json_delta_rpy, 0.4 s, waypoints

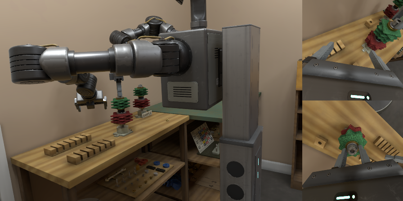R 520 -34 226, 0 0 -100, -71 71 0, 36. L 531 155 189, 55 -57 -62, -72 -69 0, 110. Base. Camera -313 910 418, 55 -82 -19, -84 -55 -6

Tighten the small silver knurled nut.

{"right": {"position": {"x": -0.3, "y": -0.2, "z": -0.3}, "rotation": {"roll": 0.0, "pitch": 0.0, "yaw": 54.1}}, "left": {"position": {"x": -0.1, "y": 0.0, "z": -0.3}}}
